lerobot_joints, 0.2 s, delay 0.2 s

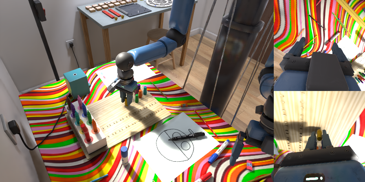R joints 8 -2 100 0 -98 163, 419 -263 37, 0 0 -100, 15 -99 0, 23. L joints 7 6 119 -3 -105 7, 507 281 204, 34 9 -94, 26 -97 0, 94. Torso joints 706. Base. Camera 905 205 711, -57 -47 -67, -64 77 0
{"right_j1.pos": 8.1, "right_j2.pos": -2.1, "right_j3.pos": 99.6, "right_j4.pos": 0.2, "right_j5.pos": -97.6, "right_j6.pos": 163.2, "right_grip.pos": 25, "left_j1.pos": 7.4, "left_j2.pos": 5.7, "left_j3.pos": 119.0, "left_j4.pos": -2.7, "left_j5.pos": -104.5, "left_j6.pos": 6.6, "left_grip.pos": 100, "t1.pos": 706.0, "forward.pos": 0.0, "left.pos": 0.0, "turn_left.pos": 0.0}

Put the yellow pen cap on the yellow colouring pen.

{"right_j1.pos": 8.2, "right_j2.pos": -2.1, "right_j3.pos": 99.6, "right_j4.pos": 0.2, "right_j5.pos": -97.7, "right_j6.pos": 163.2, "right_grip.pos": 11, "left_j1.pos": 7.4, "left_j2.pos": 5.7, "left_j3.pos": 119.0, "left_j4.pos": -2.7, "left_j5.pos": -104.6, "left_j6.pos": 6.6, "left_grip.pos": 100, "t1.pos": 706.0, "forward.pos": -0.1, "left.pos": 0.1, "turn_left.pos": 0.0}
